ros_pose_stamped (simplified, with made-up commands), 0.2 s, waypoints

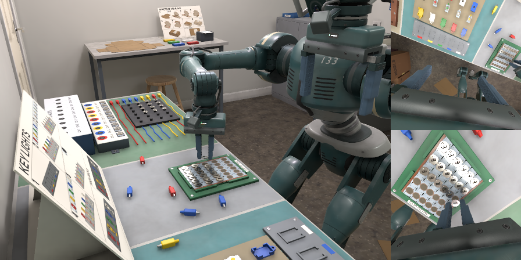R 480 -44 43, 1 -1 -100, 76 -65 1, 20. L 456 323 307, 0 0 -100, 0 -100 0, 110. Base. Camera 950 663 501, -48 -77 -41, -84 54 -3
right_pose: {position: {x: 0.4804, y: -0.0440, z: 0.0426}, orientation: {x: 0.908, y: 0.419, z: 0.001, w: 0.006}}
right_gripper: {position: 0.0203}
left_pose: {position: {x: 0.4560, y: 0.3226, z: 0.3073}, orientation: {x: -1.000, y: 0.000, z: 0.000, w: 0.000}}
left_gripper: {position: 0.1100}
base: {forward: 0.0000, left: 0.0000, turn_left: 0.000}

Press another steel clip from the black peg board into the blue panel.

right_pose: {position: {x: 0.4812, y: -0.0439, z: 0.0325}, orientation: {x: 0.908, y: 0.419, z: 0.001, w: 0.005}}
right_gripper: {position: 0.0003}
left_pose: {position: {x: 0.4559, y: 0.3226, z: 0.3071}, orientation: {x: -1.000, y: 0.000, z: 0.000, w: 0.000}}
base: {forward: 0.0007, left: -0.0001, turn_left: 0.000}
